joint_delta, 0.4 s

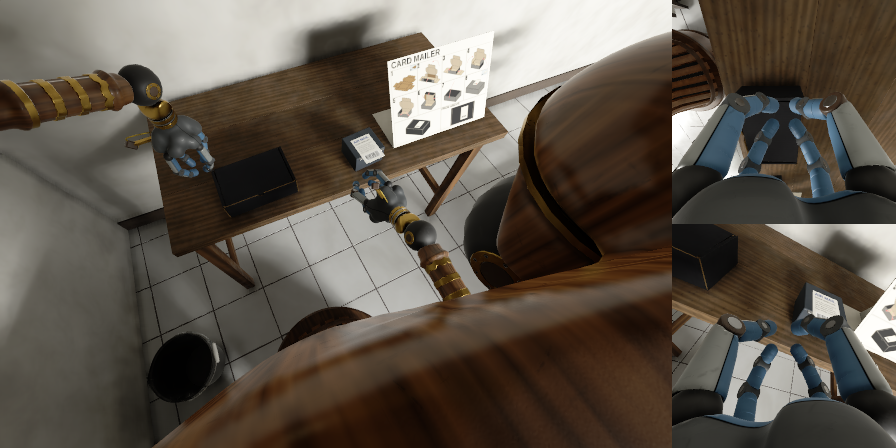R joints -9 -41 19 125 34 -20 91, 489 -352 890, 92 1 -39, -15 -92 -37, 36, tips 0 -28 179, 27 0 179, 0 28 179, -28 0 179. L joints 22 93 -119 81 98 -62 -83, 753 93 968, 0 0 -100, 75 66 0, 29, tips 0 25 179, 24 0 178, 0 -24 179, -24 0 178. Torso joints 461. Base. Camera 88 -29 1682, 37 -20 -91, -47 -88 0

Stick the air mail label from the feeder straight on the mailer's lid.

R341459624426682619580501i500500500m500500500r500500500 L500500500500500501501501t500500500i500500500m500500500r499500500 B500500500
